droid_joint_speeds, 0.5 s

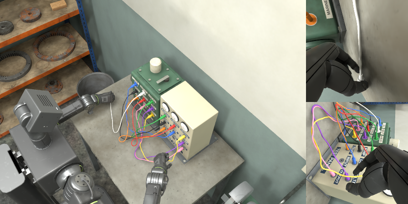R joints 58 91 -71 132 74 -24 -50, 458 -265 207, 72 -9 -69, 14 99 1, 9, tips 13 24 105, 12 55 106, 5 36 62, -8 34 55, -18 33 50. L joints -9 24 2 107 8 -37 -47, 508 359 4, 52 60 -60, -76 66 0, 9, tips 13 -23 105, 13 -55 106, 6 -36 63, -8 -34 55, -18 -32 50. Torso joints 791. Base. Camera 72 -688 1464, 34 47 -81, 80 -60 -1

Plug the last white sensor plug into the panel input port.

[0.00, 0.00, 0.00, 0.00, 0.00, 0.00, 0.00, 0.89, 0.000, 0.000, 0.000, 0.000, 0.000, 0.000, 0.000, 0.000, 0.000, 0.000, 0.000, 0.000, 0.000, 0.000, 0.000, 0.00, 0.00, 0.00, 0.00, 0.00, 0.00, 0.00, 0.99, 0.001, -0.017, 0.000, 0.004, 0.025, 0.000, 0.000, 0.000, 0.000, 0.000, 0.000, 0.000, 0.000, 0.000, 0.000, 0.000, 0.000, 0.000, 0.000]
